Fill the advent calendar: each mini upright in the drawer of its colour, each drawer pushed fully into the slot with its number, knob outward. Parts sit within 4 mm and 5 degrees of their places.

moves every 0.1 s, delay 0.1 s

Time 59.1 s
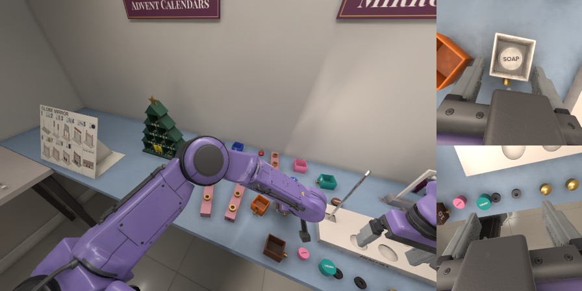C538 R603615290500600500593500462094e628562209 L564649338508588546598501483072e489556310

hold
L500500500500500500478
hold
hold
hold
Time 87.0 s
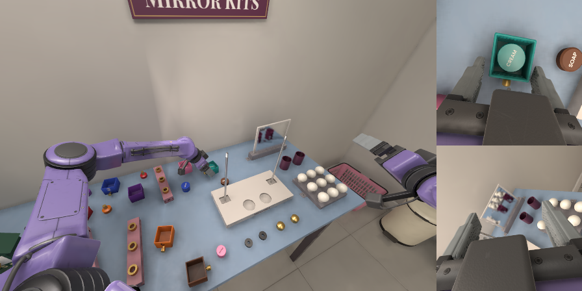C538 R596564336510521597577560479094e626556206 L485649390539588526556500417071e407570321

R457471509513480507500e497490508
R465480505509483505500e498493506
R475487502505488504500
R486493500
R494497500501496501500
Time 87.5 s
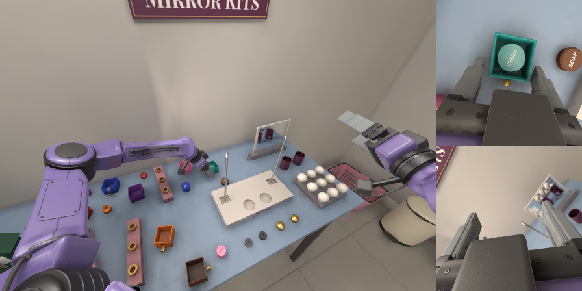C538 R581553339485505599573568508094e625553209 L485649390539588526556500417071e407570321

hold
hold
R500500500500500500500
hold
hold
R497499499500499500500
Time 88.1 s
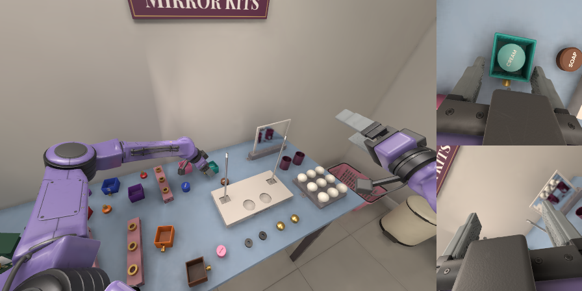C538 R580553339483504598572569510094e625553209 L485649390539588526556500417071e407570321

R492497499501496501500
R484495499502492502500e499497502
R475492499502488503500e498494504
R465491497501483504500e497492506
R457493493499478505500e496491507
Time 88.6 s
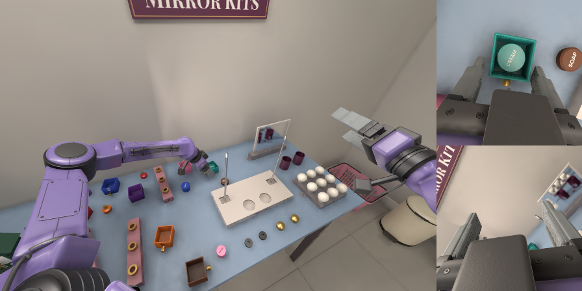C538 R573551339471502596568571519094e624551210 L485649390539588526556500417071e407570321

R450497488496474504500
R445505483492471503500
R444514477486469501500e495488511
R446524471480469498500e494488512
R453536465473470493500e493487513
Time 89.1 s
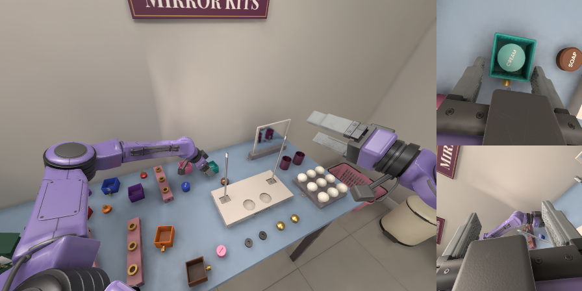C538 R551553331435511576554577534094e622546214 L485649390539588526556500417071e407570321

R464547460467473488500e492486513
R478555458463478482500e491485514
R494560458460484477500e490484514
R511560460460491472500e490485514
R527557463461498468500e489486514
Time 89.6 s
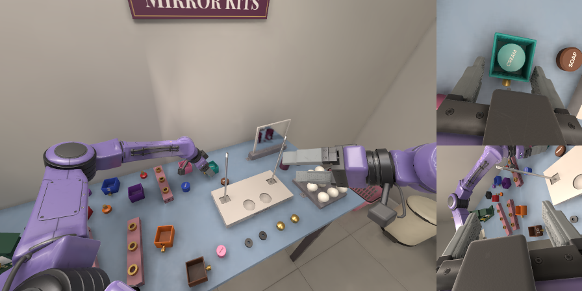C538 R542575315427558536565575511094e619541219 L485649390539588526556500417071e407570321

R540550468465504465500e489487513
R549541473469508463500e489487513
R553530479475511463500e490488512
R554521484480513465500e490489511
R551513489485513468500e491490509
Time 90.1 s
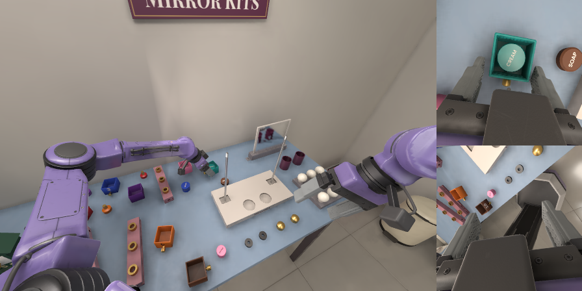C538 R561592304468594508592533478094e615536224 L485649390539588526556500417071e407570321

R545506492490512472500e492492507
R536502495493510477500e494494506
R525500497496507484500e496496504
R515499498498505490500e497497503
hold
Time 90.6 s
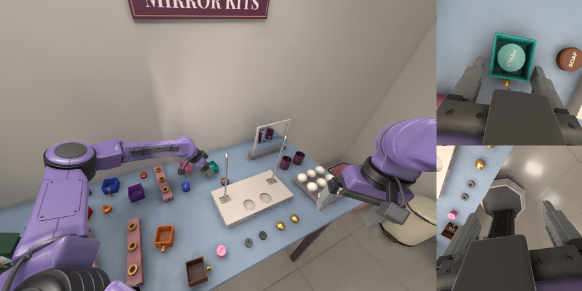C538 R575593302498600500593502463094e613534226 L485649390539588526556500417071e407570321

hold
hold
hold
L500500500500500500479
hold
hold
